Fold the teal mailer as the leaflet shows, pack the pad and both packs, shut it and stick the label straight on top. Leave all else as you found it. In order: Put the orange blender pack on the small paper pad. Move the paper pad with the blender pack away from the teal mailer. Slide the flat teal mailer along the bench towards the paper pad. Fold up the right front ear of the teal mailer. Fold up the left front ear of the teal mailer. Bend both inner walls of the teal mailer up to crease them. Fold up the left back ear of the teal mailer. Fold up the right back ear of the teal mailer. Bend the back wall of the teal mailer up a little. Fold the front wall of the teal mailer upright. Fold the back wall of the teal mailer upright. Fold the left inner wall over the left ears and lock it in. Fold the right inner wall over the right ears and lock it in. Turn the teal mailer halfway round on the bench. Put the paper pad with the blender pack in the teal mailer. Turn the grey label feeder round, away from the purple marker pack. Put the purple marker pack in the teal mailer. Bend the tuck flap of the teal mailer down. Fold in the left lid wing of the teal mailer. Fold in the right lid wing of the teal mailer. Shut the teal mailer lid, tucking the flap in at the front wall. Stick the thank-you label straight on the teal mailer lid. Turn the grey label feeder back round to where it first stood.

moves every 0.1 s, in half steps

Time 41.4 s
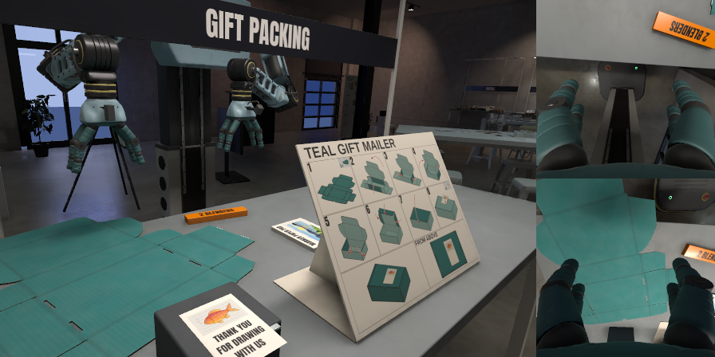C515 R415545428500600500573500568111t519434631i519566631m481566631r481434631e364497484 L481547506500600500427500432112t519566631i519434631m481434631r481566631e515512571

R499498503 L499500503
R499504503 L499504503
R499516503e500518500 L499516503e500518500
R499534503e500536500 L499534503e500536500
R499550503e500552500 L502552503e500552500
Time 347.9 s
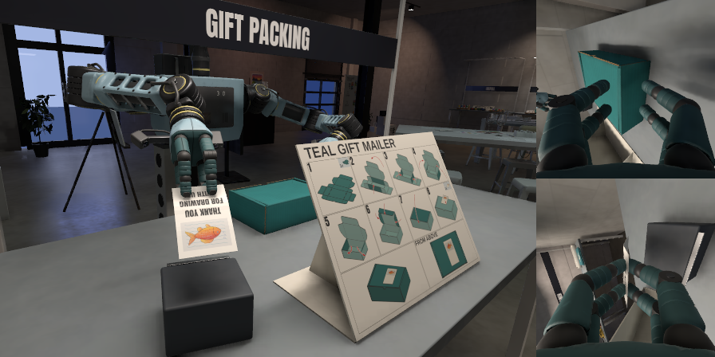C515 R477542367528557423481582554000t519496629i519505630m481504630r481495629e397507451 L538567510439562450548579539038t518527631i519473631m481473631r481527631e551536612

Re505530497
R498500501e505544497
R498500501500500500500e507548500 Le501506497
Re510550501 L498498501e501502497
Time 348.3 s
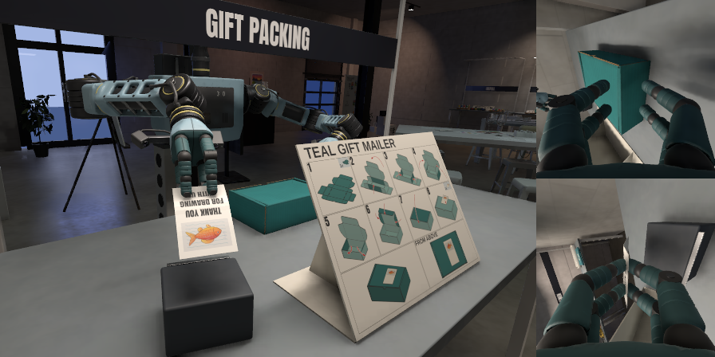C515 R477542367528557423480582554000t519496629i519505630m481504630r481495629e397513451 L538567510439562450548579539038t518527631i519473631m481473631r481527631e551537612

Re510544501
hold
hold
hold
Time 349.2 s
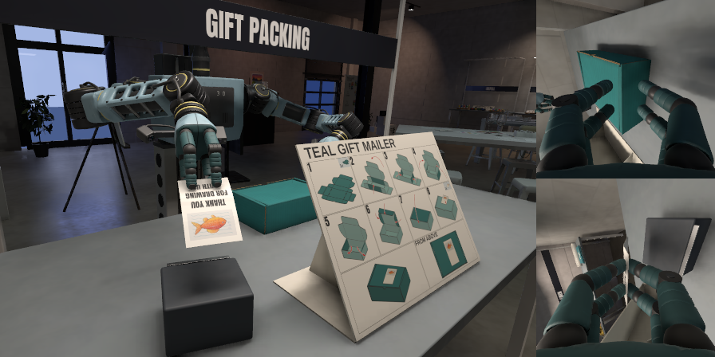C515 R479539373529556423480583553000t519496629i519505630m481504630r481495629e395519451 L538566509440563452549577540029t518523631i519477631m481477631r481524631e552537610

R529496608501492497500 L502488484508502494500t500494500i500505500m500505500r500496500
R533502620501490497500 L502486482510502493500t500494500i500505500m500505500r500496500
R537506630502488499500t500528481i500460462m500459461 L502482477513502491500t500494500i500505500m500505500r500496500
R539506637502486499500 L503478472514504488500t500494500i500505500m500505500r500496500
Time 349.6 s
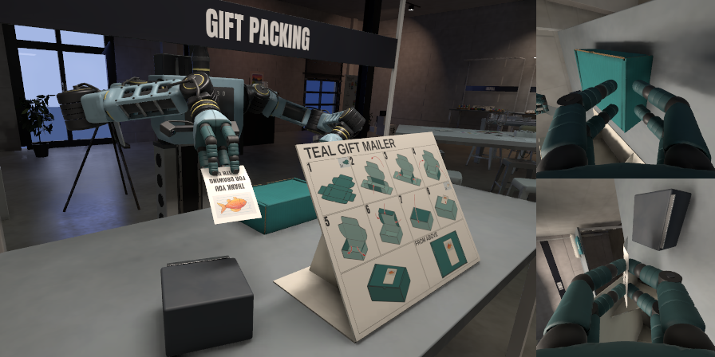C515 R484539389533556424479583551000t519496629i519505630m481504630r481495629e392520451 L538564507441567455552574543018t518516631i519482631m481482631r481520631e553536604

R540506642502486499500 L502476467515504487500t500494500i500505500m500505500r500496500
R541504646502488499500 L504476466515504487500t500494500i500505500m500505500r500496500
R541502646502488499500 L504474466518504488500t500494500i500505500m500505500r500496500
R541498646502488499500 L504474466518504488500t500494500i500505500m500505500r500496500
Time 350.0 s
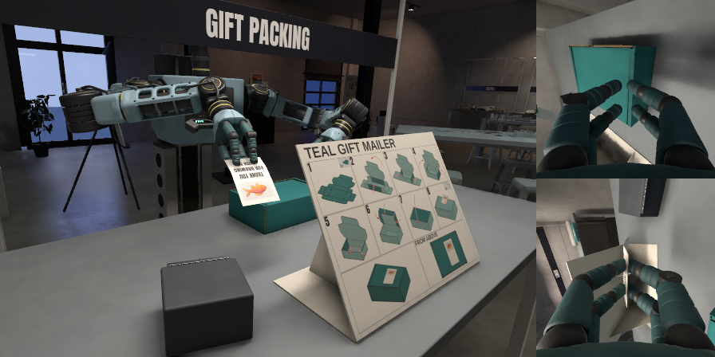C515 R491540416540556427475583550000t519496630i519505630m481504630r481495629e394521451 L539560501445576465558565549003t518508631i519488631m481488631r481515631e554535593

R541496643502486499500 L504474466518504488500i500505500m500505500r500501500
R539494640502486499500 L503476464515504487500i500505500m500505500
R538492638500486500500 L503474464515504487500i500505500m500505500
R537492634501488502500 L502476467515504487500t500496498i500505498m500505498r500494499
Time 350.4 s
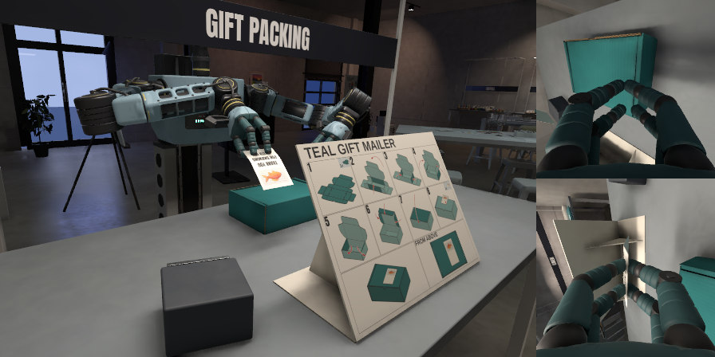C515 R498539440546555430472583548000t519496630i519505630m481504630r481495629e403522452 L540556495450583474564555554000t518505632i519492632m481494631r481515631e554531581

R537492630499488503500 L503478472515504490500i500505498
R534492622499488503500 L502482477513504491500i500505497r500493499
R531494614499488503500 L499486481509502492500
R529496608499490503500 L499488484507502493500
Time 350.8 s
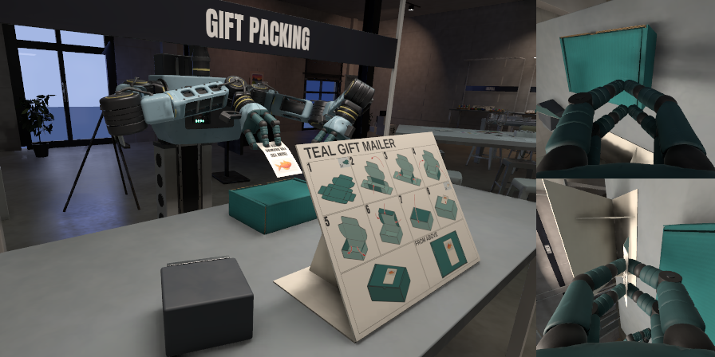C515 R504538461549556433467583545000t519496630i519505630m481504630r481495629e417521454 L541553490454587483568547557000t518504631i519492631m481496630r481510630e552526572

R527504600502490503500 L498490487506502494500r500498499
R524510590502490503500 L499488488507502496500i500505498
R515510562 L500492493t500497498
hold
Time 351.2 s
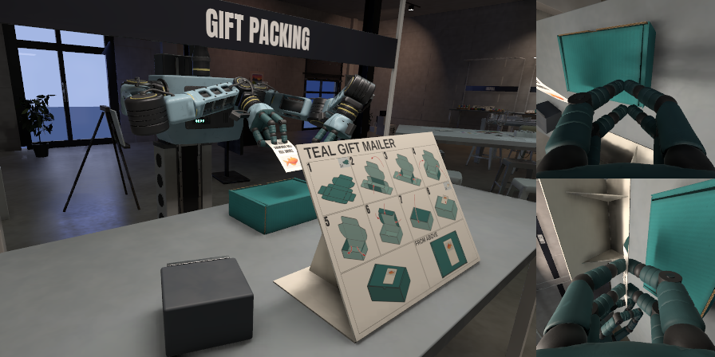C515 R509539477552557436463582544000t519496630i519505630m481504630r481495629e428522458 L541552488456589487570543558000t518504631i519492631m481496630r481510630e550524567

Li500504498
R498500501
Lt500498499
hold
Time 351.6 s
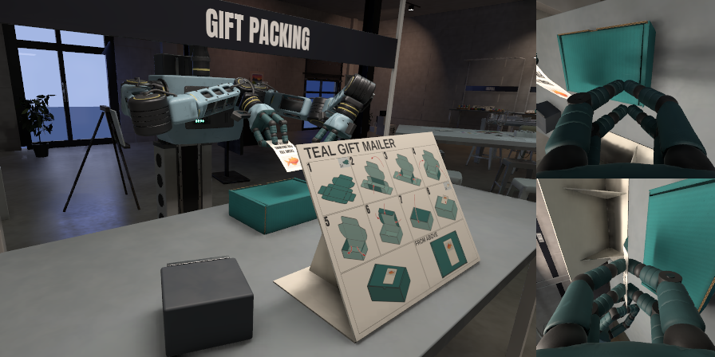C515 R509539478552557437463582544000t519496630i519505630m481504630r481495629e429522459 L541551488457589487570542558000t518504631i519492631m481496630r481510630e550524567

Ri500460461m500459460
R497506502
R497518502
R495538503498498501500
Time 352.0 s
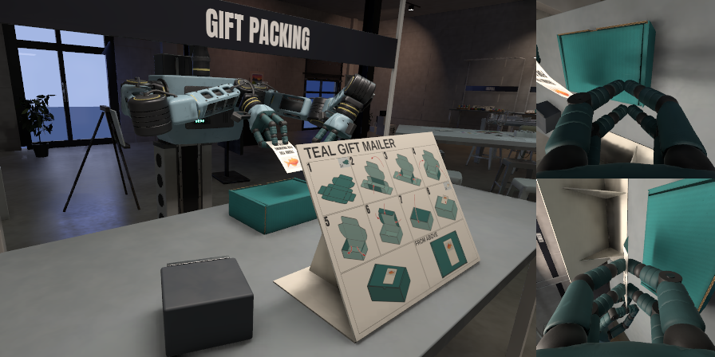C515 R509541478552557437463582544000t519496630i519505630m481504630r481495629e429522459 L541552488457589487570543558000t518505631i519492631m481496630r481510630e550524567

R495560503
R493570504
R493568504498498501500
R496552505
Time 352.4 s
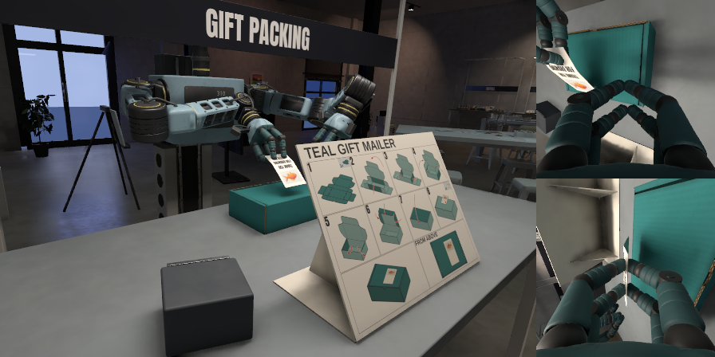C515 R509551479552557437462582543000t519496630i519505630m481504630r481495629e427527459 L541552488457589487570543558000t518505631i519492631m481496630r481510630e550524567

R497532502
R497518502
R495510503
R494512506 Li500503498
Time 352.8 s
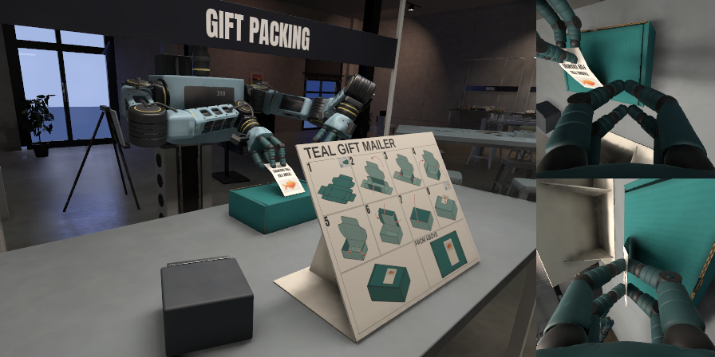C515 R508556479553557437462582542000t519496630i519505630m481504630r481495629e427529459 L541552488457589487570543558000t518505631i519492631m481496630r481510630e550524567

R493516507
R491520511503500501500 L492502496
R491520511504500502500 L480508485t500498499
R491520511 L459518467
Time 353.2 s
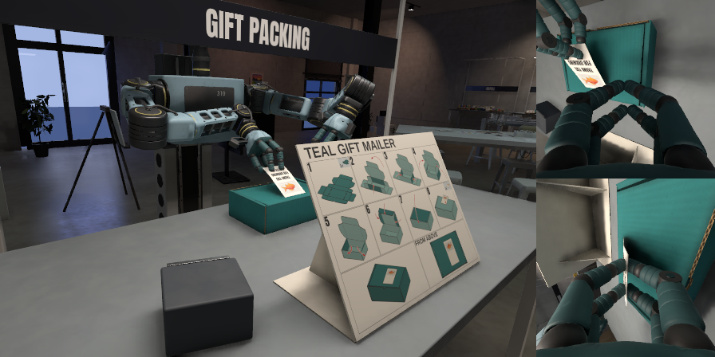C515 R507559481552558437462582543000t519496630i519505630m481504630r481495629e426530459 L541552487457589487570543558000t518505631i519491630m481496630r481510630e550524566

R491522508505500504500 L437526449
R491522508505500504500 L419534437
R492522506506500506500 L410540431
R493522507506500506500 L417542438
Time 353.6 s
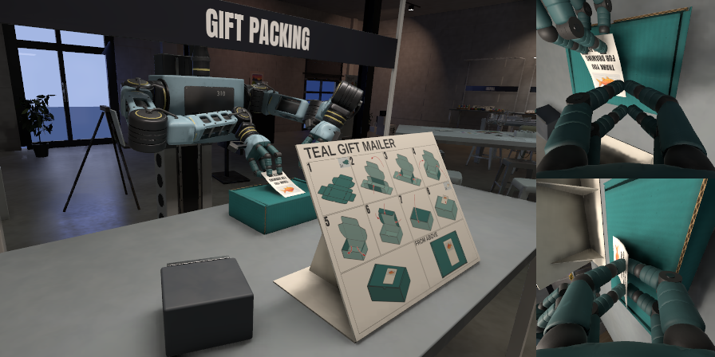C515 R506563482551561439460579546000t519496630i519505630m481504630r481495629e426532460 L529558477457589487570542558000t518505631i519491630m481496630r481510630e545526558

R494522506506500506500 L430544450e467510457
R494518506505500504500 L449538467
L465528480
L478522493
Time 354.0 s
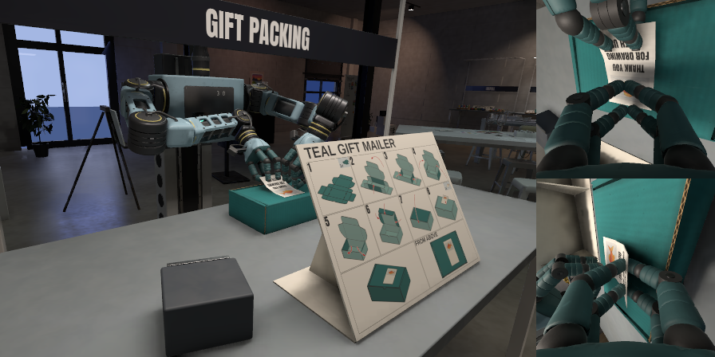C515 R505567483549564441458577548000t519496630i519505630m481504630r481495629e426534460 L519564470457589487570542558000t518505631i519491630m481496630r481510630e540528552

L487522499
L493526504
L498526504
Rt500515492i500476484m500475483r500523486 L498524504
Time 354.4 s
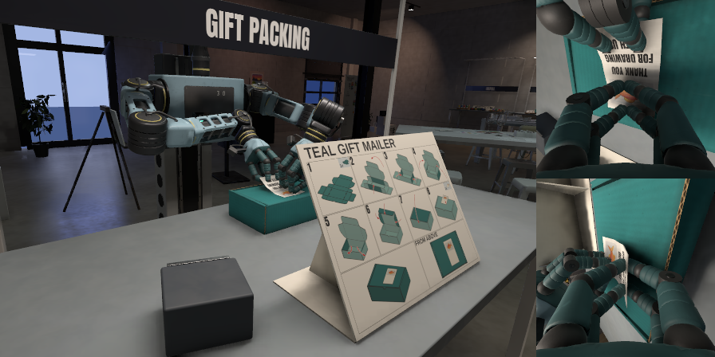C515 R505567483549564441458577548000t519495630i519505630m481504630r481495629e426533460 L518568470457589486570542558000t518505631i519491630m481495630r481507628e540530553

Rt500500499i500499500m500501500r500501500
Rt500498500i500502500m500502500r500498500
Rt500496500i500504500m500504500r500496500 Lt500487492i500521488m500522487r500489495
Rt500489500i500511500m500511500r500490500 Lt500476483i500536473m500537471r500474482
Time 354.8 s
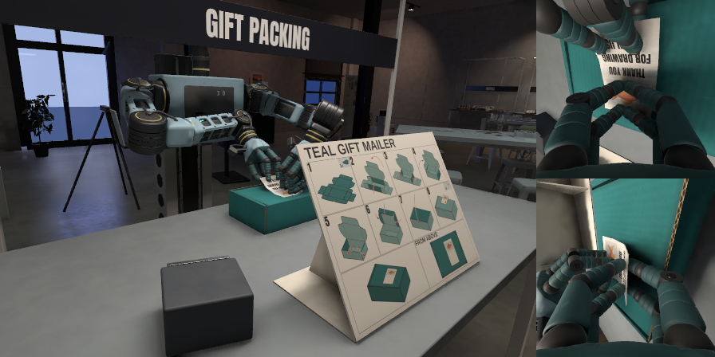C515 R506567483549564441458577548000t519493630i519507630m481507631r481492630e426534460 L518569470457589486570543557000t519504630i519491630m481492631r481503626e540531553

Rt500488501i500514500m500513500r500487500 Lt500471477i500542462m500543460r500467472
Ri500514501m500510501r500491501
Ri500511500 Lt500472479i500542463m500542461r500469473
Ri500509500 Lr500469474
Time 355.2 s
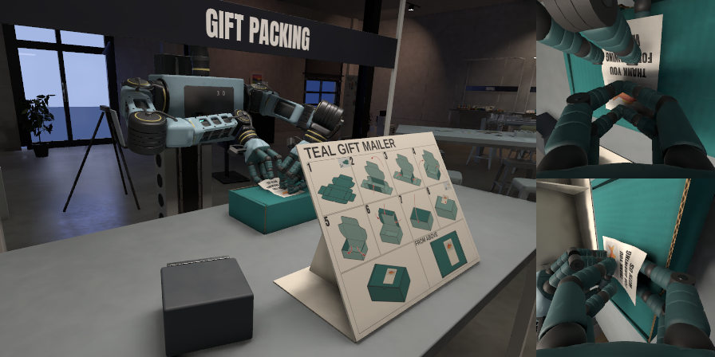C515 R506567482549564441458577548022t519481631i519520631m481519631r481481631e426534460 L517569470457589485570543557000t519502628i519493630m481494630r481501625e540531553

hold
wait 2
Ri500504501 Lt500475481i500540466m500540465r500472477
Lt500480486i500534475m500534474r500479484
Ri500503501 Lt500485491i500526483m500526482r500486491
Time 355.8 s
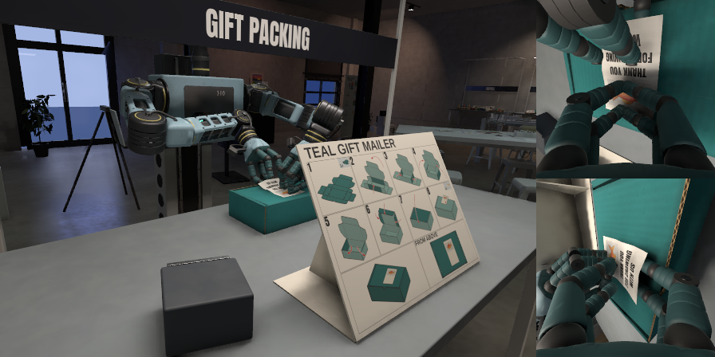C515 R506566483549564441458577548025t519481631i519522630m481519631r481481631e426533460 L517569470457589485570543557000t519502628i519493630m481494630r481501625e540531553

R497498502 Lt500491495i500518490m500518490r500494497
R494498506i500502501 Lt500498499i500508496m500508496r500503501
R493496507 Lt500503501i500500499m500500499r500510504
R491494511i500501501 Lm500499500r500510503
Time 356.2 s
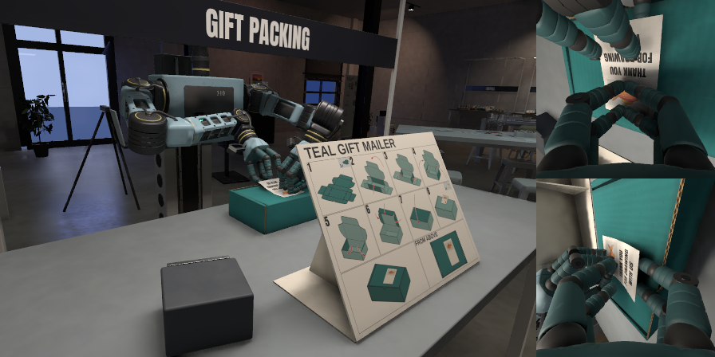C515 R505566484549564441458577548026t519481631i519523631m481519631r481481631e426534460 L517569470457589486570543557000t519505630i519492630m481492630r481504625e540531553

R489492512i500499500 Lt500501500
R487490516i500496500 Lt500494497i500510496m500510496r500501501
R482488520 Lt500482489i500527483m500528482r500484491
R481486522 Lt500472479i500539466m500540465r500470477
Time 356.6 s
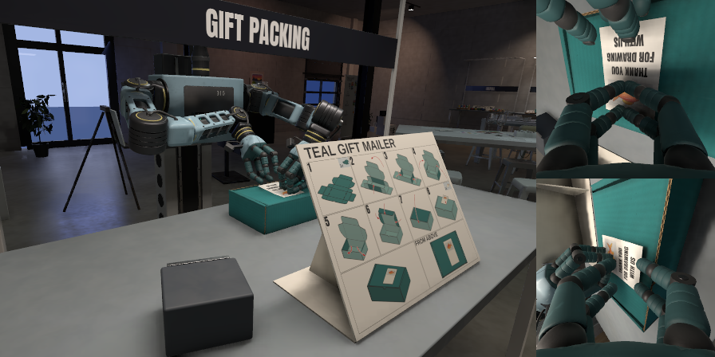C515 R502564486549564441458577548023t519481631i519520631m481519631r481481631e426533460 L517569469457589486570543557000t519504628i519494629m481493629r481502624e540531553

R480486523 L501508502t500472479i500540464m500541463r500469475
R480486513504500502500 Lt500472480r500471477
R481490493510500508500 Li500540465m500541463
R475492464517502515500 Lt500503503i500498503m500500502r500510508
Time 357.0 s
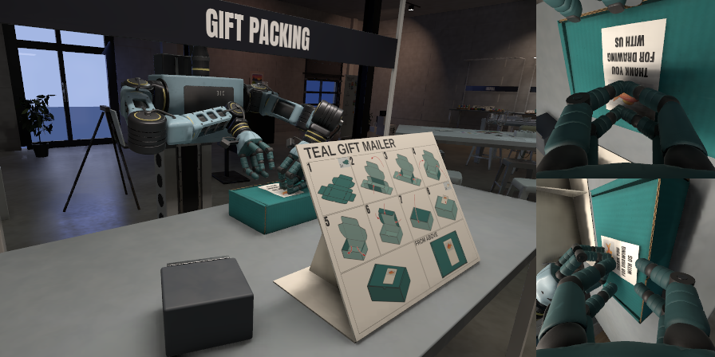C515 R499562488548567443456574550022t519481631i519520631m481519631r481481631e426533460 L517569469457589486570543557000t519503628i519494629m481493629r481500623e540531553

R469492436526504521500 Lt500502503
R466494417529504521500 Lt500502503i500499502
R469502408525502519500 Lt500501501i500503500m500504500r500507505
R478512414518502512500 Lr500506505
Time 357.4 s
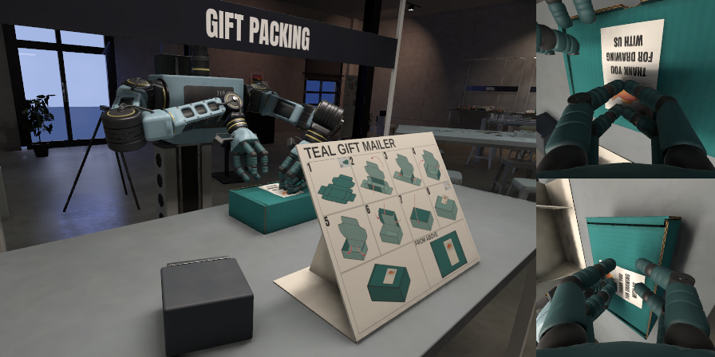C515 R493562474538580454448560561022t519481631i519520631m481519631r481481631e414531455 L518569470457589486570543557000t519505631i519491632m481490632r481502626e540531553

R489522430 Lt500501500
R495524453 Lt500499500i500504499r500505504
R498522472 Lt500499500m500505499r500504504
R499518488 L499510498
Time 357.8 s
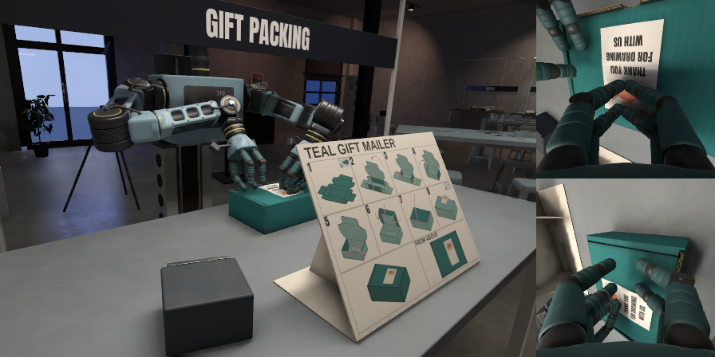C515 R492566466537582456448557563022t519481631i519520631m481519631r481481631e407531454 L518569470457589486570543557000t519505631i519492632m481490633r481501627e540531553

R499520496 L503508493t500495497i500510495m500513494r500501501
R500518500 L501508494502500499500t500482490i500529483m500531481r500483490
L494508502498498497500t500472480i500541465m500544463r500470475
Ri500502500 L484508516496496493500t500469476i500544458m500547456r500466468
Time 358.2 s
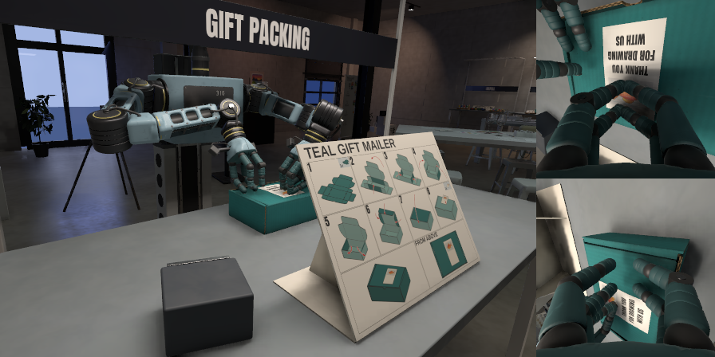C515 R492568466537582456448557564019t519481631i519517630m481517630r481481631e406532454 L517569469458589484570543557000t519503630i519494631m481492632r481499626e540531553

L476508528493494493500t500470477i500543459m500546457r500467469
Ri500504501m500504501 L468508538492494491500r500468470
Ri500505502m500505501 L464508543491494490500t500471478r500468471
Ri500506502 L464508543492494491500
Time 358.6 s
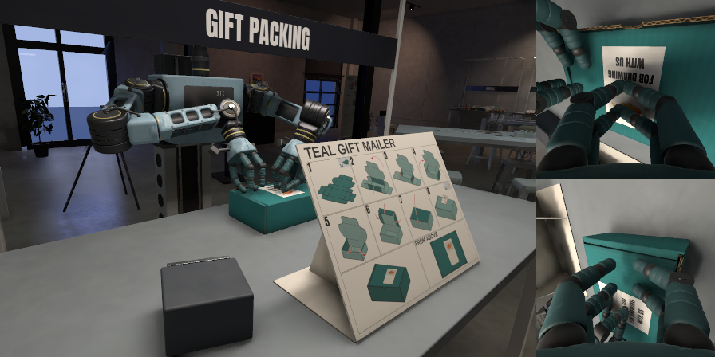C515 R492568466537582456448557564019t519481631i519516630m481516630r481481631e406532454 L513570474463590478570542557000t518502629i519494631m481492632r481499626e544534560

Rm500506502 L466508540493494493500
Ri500507502m500507502 L472508533495496496500
L477508527
Ri500508503m500508502 L485506517499500498500e506502513
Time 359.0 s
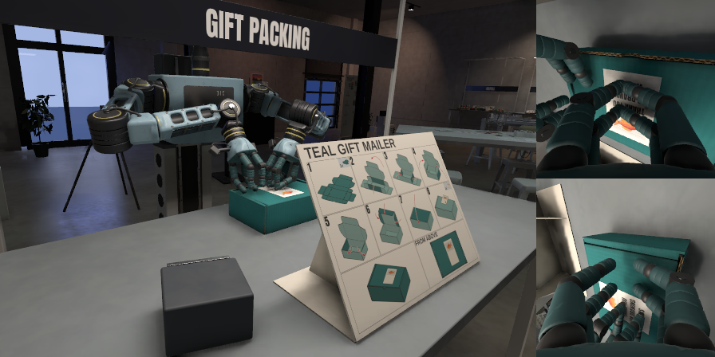C515 R492568466537582456448557564020t519481631i519517630m481517630r481481631e406532454 L508570480467590473570543557000t518502628i519493631m481492632r481499626e547536566

L492506510e504498507
Ri500509503m500509502
Rm500509503 Lt501473480
Ri500509503
Ri500510503m500509503
R500502500m500510503 L498498501t500475483i500542464m500543463r500471475
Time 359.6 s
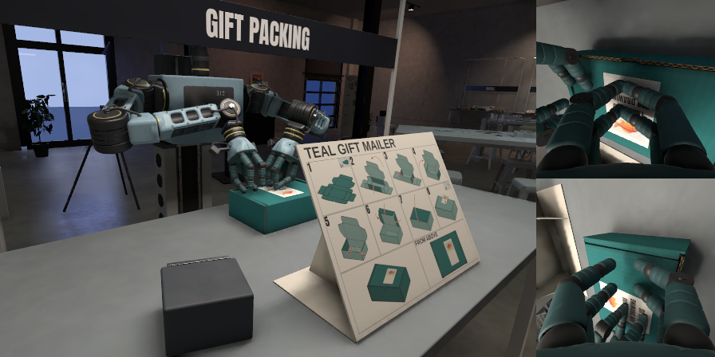C515 R492568466537582456448557563020t519481631i519518631m481518631r481481631e406532454 L508570481467590473570543557000t518502628i519493631m481492632r481499626e547535567

R499492498 L499484503t500488492i500527482m500528481r500484490
R496478493t500488500i500523501m500523501r500488500 L507466507t500510501i500498497m500500497r500511503
R492466484501500502500t500480500i500534498m500533498r500481500 L520444518t500525502i500479500m500481499r500528505
R485456471502500503500i500533496m500532496 L538440535r500527505
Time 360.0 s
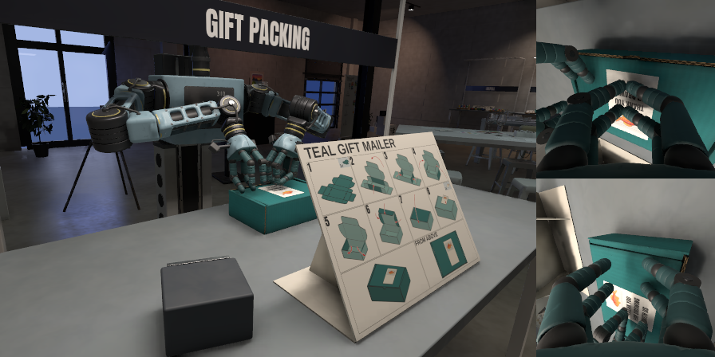C515 R492566465536582456448557564037t519475631i519528632m481528632r481476631e406531453 L509567481467591473570542557000t518507629i519493630m481491631r481503627e548534568

R482452459502500503500i500522496 L559444552
R476454444505500504500i500500499m500498499 L580458565
R471460428506500506500i500489501m500489501 L589464571
R467466416506500506500i500487502m500487502 L594468574
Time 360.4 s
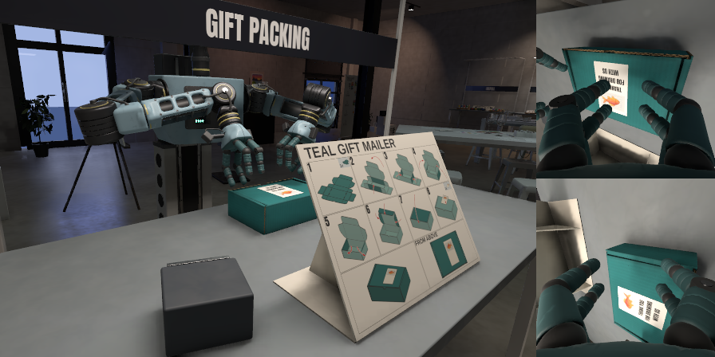C515 R489557456534584459446554565071t519461631i519548630m481547630r481462631e400527452 L521557491468591472570543557038t518527631i519473631m481473631r481527631e553531578

R465470413506500506500i500491501r500499500 L592470576
R466474417506500506500 L592470576e516478574
R470476426506500506500i500497500 L590472572e511476567
R475480437505500504500 L579474563
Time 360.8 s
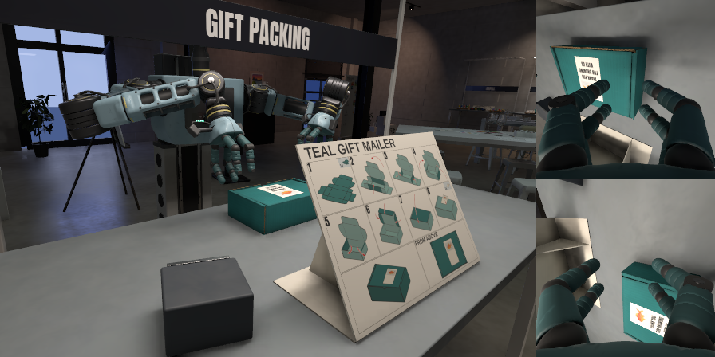C515 R484553443532587462445550567062t519461631i519540631m481539631r481462631e392524452 L535553502467590473570543557039t518528631i519473631m481473631r481527631e556527591

R481484450502500503500 L560480549
R488490467501500502500 L536488531
R492494484 L517494515
hold
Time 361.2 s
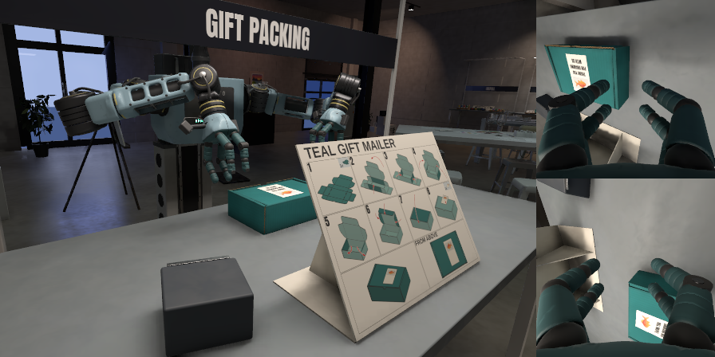C515 R481551435530588464444547568061t519461631i519539631m481539631r481462631e390522452 L545550510467590473570543557039t518528631i519473631m481473631r481527631e556525597

hold
hold
R489502495506514498500t500494500i500506500m500506500r500494500 L504500507t500506500i500494500m500494500r500506500
R479504487513530494500t500482500i500518500m500518500r500482500 L511502512t500518500i500482500m500482500r500518500
